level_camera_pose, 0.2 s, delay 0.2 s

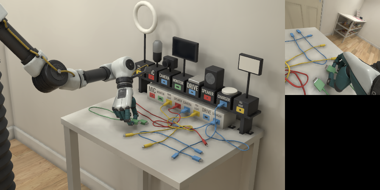R -28 789 1506, 30 95 -10, -31 0 -95, 8, tips 18 30 108, 18 61 109, 6 44 63, -10 41 57, -21 41 51. Base. Camera 809, 0 41 91, 100 -1 0
R493697626530595490469500405008t500500500i500500500m500500500r500500500l500500500 B500500500

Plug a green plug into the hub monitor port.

R494696630532594492479499402000t502523484i506474479m500501499r499502499
